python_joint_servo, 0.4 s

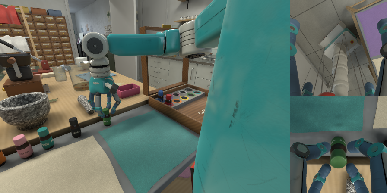R joints 42 61 -46 101 72 -89 17, 444 -352 921, 0 1 -100, 91 42 1, 36, tips 0 -24 123, 25 0 123, 0 25 124, -26 0 123. L joints 91 93 -69 130 -66 93 57, 323 327 1169, 0 1 -100, 100 -1 0, 126, tips 0 73 123, 73 0 123, 0 -73 123, -73 0 123. Torso joints 524. Base. Head -60 24. Camera 123 -80 1152, 46 -79 -41, -86 -51 0
right.servo_j([0.727, 1.069, -0.796, 1.757, 1.249, -1.552, 0.294])
right.gripper.move(0.036)
right.move_thumb(0.000, -0.024, 0.123)
right.move_index(0.025, 0.000, 0.123)
right.move_middle(0.000, 0.025, 0.124)
right.move_ring(-0.026, 0.000, 0.123)
left.servo_j([1.593, 1.617, -1.202, 2.261, -1.158, 1.616, 0.997])
left.gripper.move(0.126)
left.move_thumb(0.000, 0.073, 0.123)
left.move_index(0.073, 0.000, 0.123)
left.move_middle(0.000, -0.073, 0.123)
left.move_ring(-0.073, 0.000, 0.123)
torso.move(0.524)
base.move(0.000, 0.000, 0.000)
head.move(-1.041, 0.420)

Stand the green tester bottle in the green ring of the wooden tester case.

right.gripper.move(0.018)
right.move_thumb(0.000, -0.015, 0.123)
right.move_index(0.018, 0.000, 0.123)
right.move_middle(0.000, 0.015, 0.124)
right.move_ring(-0.021, 0.000, 0.123)
